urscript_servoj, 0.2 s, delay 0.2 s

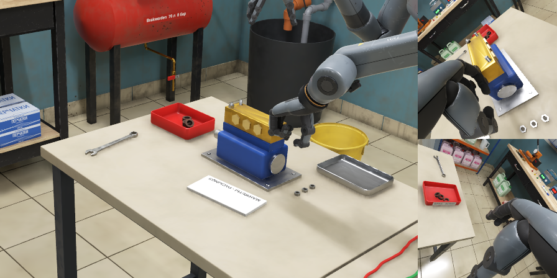R joints 9 10 -18 135 -1 -106 22, 479 -175 263, 0 0 -100, 100 0 0, 96, tips 17 -13 122, 29 106 123, 6 107 125, -18 107 121. L joints 0 92 -29 121 90 -29 -18, 455 332 122, -1 -1 -100, -73 68 0, 10, tips 17 -28 108, 26 -65 109, 6 -44 75, -13 -41 66. Torso joints 739. Base. Camera 634 1745 787, 0 -90 -43, -100 -3 5
servoj([0.1629, 0.1673, -0.3057, 2.3559, -0.0256, -1.8502, 0.3813]) # right
rq_move(0) # right
set_thumb([0.017, -0.013, 0.122]) # right
set_index([0.029, 0.106, 0.123]) # right
set_middle([0.006, 0.107, 0.125]) # right
set_ring([-0.018, 0.107, 0.121]) # right
servoj([0.0068, 1.6123, -0.5044, 2.1192, 1.5623, -0.5032, -0.3197]) # left
rq_move(228) # left
set_thumb([0.017, -0.028, 0.108]) # left
set_index([0.026, -0.065, 0.109]) # left
set_middle([0.006, -0.044, 0.075]) # left
set_ring([-0.013, -0.041, 0.066]) # left
set_torso([0.739])
set_base([0.000, 0.000, 0.0000])

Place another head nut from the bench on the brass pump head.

servoj([0.1609, 0.1681, -0.3051, 2.3574, -0.0257, -1.8488, 0.3806]) # right
servoj([-0.0739, 1.4330, -0.6277, 1.9848, 1.2429, -0.3742, -0.1779]) # left
rq_move(227) # left
set_middle([0.006, -0.043, 0.074]) # left
set_ring([-0.013, -0.040, 0.066]) # left
